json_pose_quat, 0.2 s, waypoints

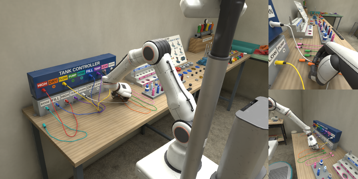R 722 -125 13, 50 -10 -86, -19 -98 0, 0, tips 25 53 154, 26 80 156, 9 61 98, -14 58 88, -30 57 79. Base. Camera -294 652 746, 66 -60 -46, -65 -76 6
{"arm": {"position": [0.722, -0.125, 0.013], "rotation": [0.024, 0.960, -0.094, 0.264], "gripper": 0.000, "thumb": [0.025, 0.053, 0.154], "index": [0.026, 0.080, 0.156], "middle": [0.009, 0.061, 0.098], "ring": [-0.014, 0.058, 0.088], "little": [-0.030, 0.057, 0.079]}, "base": [0.000, 0.000, 0.000]}

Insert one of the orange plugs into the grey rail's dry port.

{"arm": {"position": [0.727, -0.116, 0.030], "rotation": [0.018, 0.962, -0.070, 0.264], "thumb": [0.025, 0.058, 0.152], "index": [0.027, 0.075, 0.154], "middle": [0.009, 0.061, 0.094], "ring": [-0.014, 0.058, 0.084], "little": [-0.029, 0.058, 0.076]}}
